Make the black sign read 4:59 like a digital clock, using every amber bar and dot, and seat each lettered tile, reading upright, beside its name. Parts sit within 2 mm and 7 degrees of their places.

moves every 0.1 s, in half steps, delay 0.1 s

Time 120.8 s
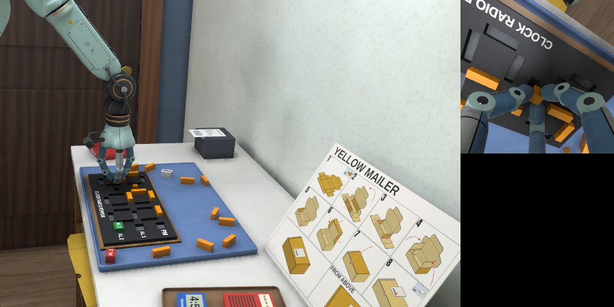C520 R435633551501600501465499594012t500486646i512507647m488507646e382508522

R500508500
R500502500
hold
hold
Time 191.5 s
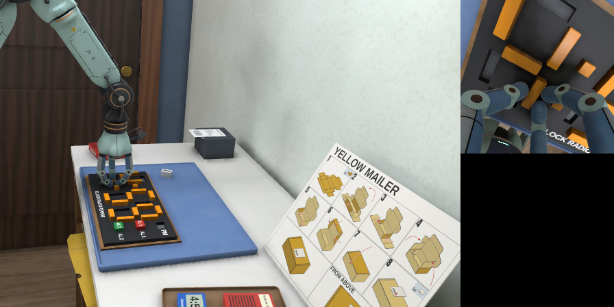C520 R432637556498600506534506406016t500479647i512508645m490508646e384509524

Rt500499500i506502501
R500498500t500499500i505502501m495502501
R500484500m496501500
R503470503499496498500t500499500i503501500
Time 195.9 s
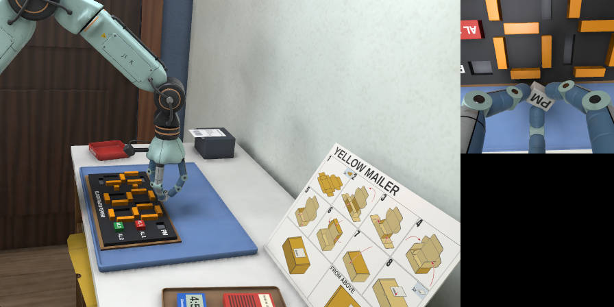C520 R470628525501600501510498599020t500483646i516509646m484509646e398517516

R508514409498432501500
R506520441498454501500
R503524472497478499500
R502524493499494498500
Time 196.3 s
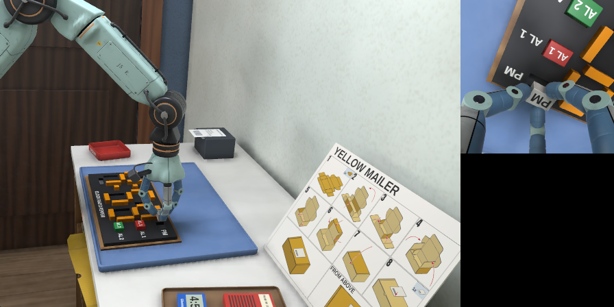C520 R472632507501600501466499594020t500483646i517509646m484510646e401518509

R500516500i494497497
hold
hold
hold
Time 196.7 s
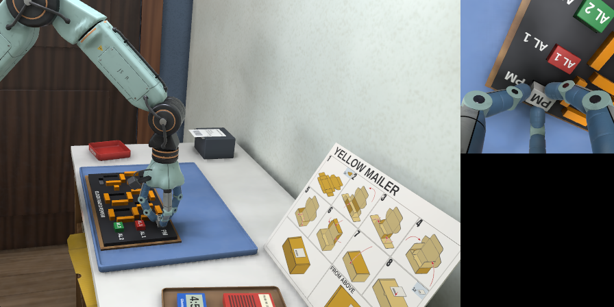C520 R472634507501600501465499594020t500483646i516509646m484510646e402519509

R500500500496498501500
R502500499
R502504499499498503500
R500508500
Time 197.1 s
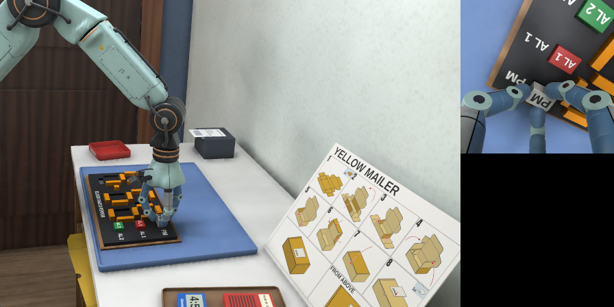C520 R472635507500600499464501593020t500483646i516509646m484510646e403520509

R500512500
R500512500
Ri495498498
R500502500
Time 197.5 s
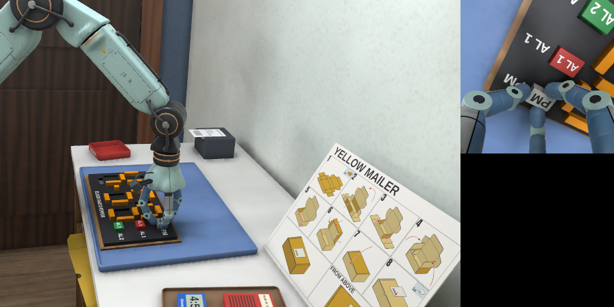C520 R472637507500600499464501593020t500483646i516509646m484510646e404521509

hold
hold
R500498500t500502499i497499499m502499499
Rt500499500i499500500m501500500
R500498500t500498500i502501500m498501500
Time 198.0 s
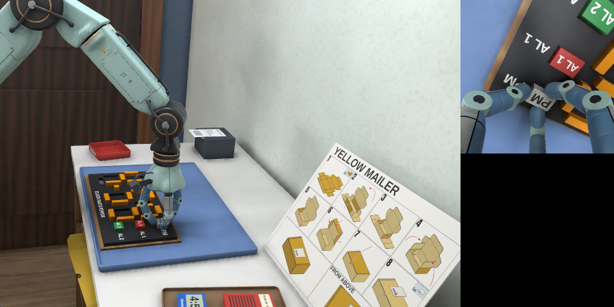C520 R472637507500600499464501593021t500483646i517510646m484510646e404521509

Rt500496500i504502500m496502500
Rt500494500i505503500m495503500
Rt500494500i503502500
Rm498501500
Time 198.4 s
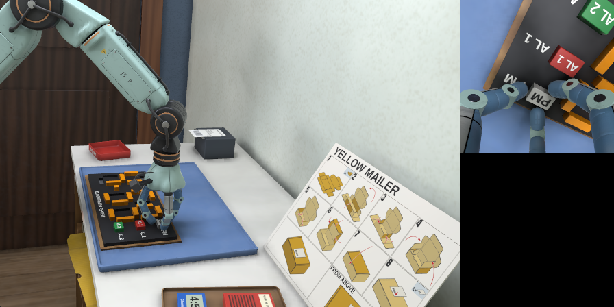C520 R472636507500600499464501593032t500477646i521512646m479512646e404521509

R500498500
R500484500
R500468500t500494500i506504500m494503500
R496448499t500489500i509506500m491505500
